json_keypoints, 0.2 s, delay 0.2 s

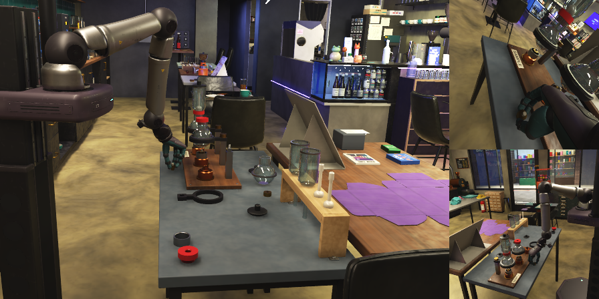R 285 431 26, 0 0 -100, 55 84 0, 15, tips 15 32 124, 24 62 125, 6 62 125, -10 41 57, -22 41 52. Base. Camera 597 -1229 544, -6 96 -26, 100 7 3
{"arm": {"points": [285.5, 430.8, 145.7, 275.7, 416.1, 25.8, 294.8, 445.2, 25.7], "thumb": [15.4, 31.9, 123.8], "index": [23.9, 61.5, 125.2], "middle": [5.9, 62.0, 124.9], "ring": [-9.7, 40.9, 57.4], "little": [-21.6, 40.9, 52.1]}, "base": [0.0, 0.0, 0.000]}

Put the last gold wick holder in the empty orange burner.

{"arm": {"points": [321.5, 402.1, 183.4, 315.9, 394.1, 63.4, 327.8, 410.2, 63.4], "thumb": [15.4, 40.9, 121.8], "index": [23.0, 58.2, 124.1], "middle": [5.8, 57.8, 123.0], "ring": [-10.7, 43.5, 55.3], "little": [-21.4, 41.2, 51.4]}, "base": [0.0, 0.1, 0.000]}
